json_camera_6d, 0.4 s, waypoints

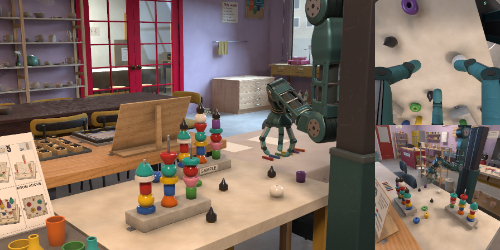R 333 94 1613, 0 98 19, -34 18 -93, 66, tips 0 -41 152, 36 21 152, -36 21 152. Base. Camera 549, -1 -98 -19
{"arm": {"position": [0.333, 0.094, 1.613], "rotation": [0.942, 0.064, -0.329, -0.335, 0.177, -0.925], "gripper": 0.066, "thumb": [0.000, -0.041, 0.152], "index": [0.036, 0.021, 0.152], "middle": [-0.036, 0.021, 0.152]}, "base": [0.000, 0.000, 0.000]}

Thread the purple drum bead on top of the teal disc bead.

{"arm": {"position": [0.442, 0.153, 1.713], "rotation": [0.700, 0.127, -0.703, -0.714, 0.137, -0.687], "gripper": 0.066, "thumb": [0.000, -0.041, 0.152], "index": [0.036, 0.021, 0.152], "middle": [-0.036, 0.021, 0.152]}, "base": [0.000, 0.000, 0.000]}
